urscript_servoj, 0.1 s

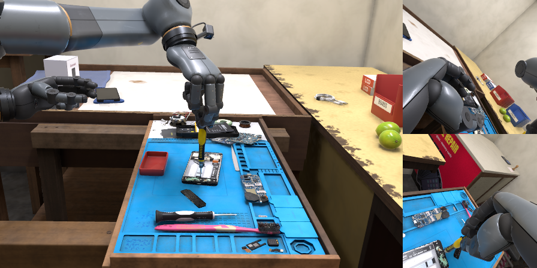R joints 84 13 -69 35 47 -107 114, 726 -153 133, -2 -8 -100, 14 -99 8, 4, tips 17 34 123, 24 55 125, 6 56 124, -14 43 56. L joints 122 13 -128 115 -143 99 60, 540 26 150, 89 -45 -6, -46 -89 -5, 42, tips 17 -17 124, 26 -76 124, 6 -75 124, -13 -41 66. Torso joints 496. Camera 451 -746 353, 39 85 -36, 91 -40 3
servoj([1.4700, 0.2315, -1.2079, 0.6055, 0.8120, -1.8699, 1.9842]) # right
rq_move(243) # right
set_thumb([0.017, 0.034, 0.123]) # right
set_index([0.024, 0.055, 0.125]) # right
set_middle([0.006, 0.056, 0.124]) # right
set_ring([-0.014, 0.043, 0.056]) # right
servoj([2.1308, 0.2269, -2.2290, 2.0068, -2.4970, 1.7360, 1.0557]) # left
rq_move(144) # left
set_thumb([0.017, -0.017, 0.124]) # left
set_index([0.026, -0.076, 0.124]) # left
set_middle([0.006, -0.075, 0.124]) # left
set_ring([-0.013, -0.041, 0.066]) # left
set_torso([0.496])

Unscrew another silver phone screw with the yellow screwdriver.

servoj([1.4712, 0.2295, -1.2100, 0.5961, 0.8127, -1.8642, 1.9790]) # right
rq_move(255) # right
set_thumb([0.017, 0.041, 0.121]) # right
set_index([0.024, 0.051, 0.124]) # right
set_middle([0.006, 0.052, 0.123]) # right
set_ring([-0.013, 0.043, 0.056]) # right
set_thumb([0.017, -0.017, 0.123]) # left
set_index([0.027, -0.076, 0.124]) # left
set_middle([0.006, -0.076, 0.124]) # left
